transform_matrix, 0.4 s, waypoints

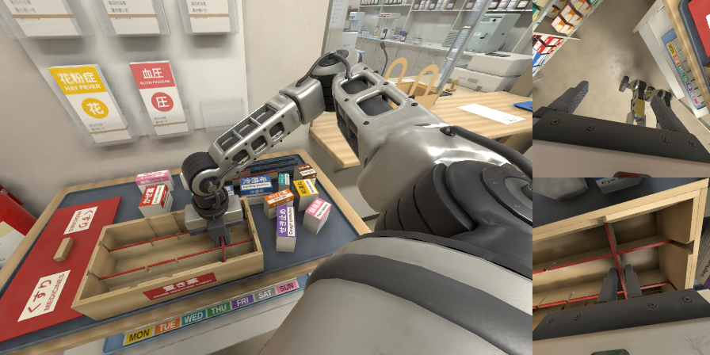R 356 -172 43, 0 0 -100, -50 -87 0, 15. L 289 350 196, 0 0 -100, 17 -99 0, 110. Base. Head -46 41. Camera 99 -61 465, 53 -55 -65, -72 -69 0
right matrix: 0.868 -0.496 0.002 0.356 -0.496 -0.868 -0.005 -0.172 0.004 0.003 -1.000 0.043; gripper: 0.015
left matrix: 0.985 0.172 -0.002 0.289 0.172 -0.985 0.002 0.350 -0.001 -0.002 -1.000 0.196; gripper: 0.110
base: 0.000 0.000 0.000
head: -0.804 0.710

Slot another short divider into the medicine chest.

right matrix: 0.868 -0.497 0.002 0.362 -0.497 -0.868 -0.004 -0.194 0.003 0.003 -1.000 0.093
left matrix: 0.986 0.169 -0.002 0.290 0.169 -0.986 0.001 0.349 -0.001 -0.001 -1.000 0.196
